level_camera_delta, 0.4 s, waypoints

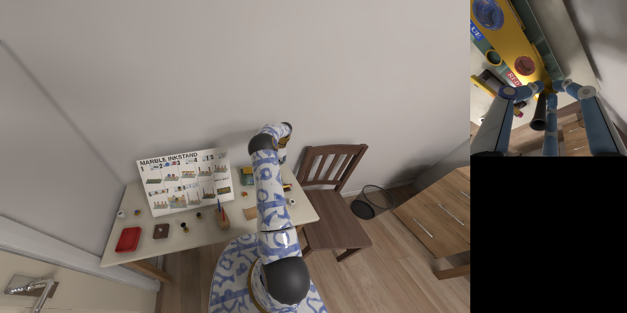R 243 703 645, 0 100 -1, 79 1 62, 16, tips 0 -17 146, 15 8 146, -8 12 144. Base. Camera 1599, 0 70 71, 100 0 0

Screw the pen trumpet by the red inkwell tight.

R503492504500500500529t500489500i511507501m480504503 B500500500
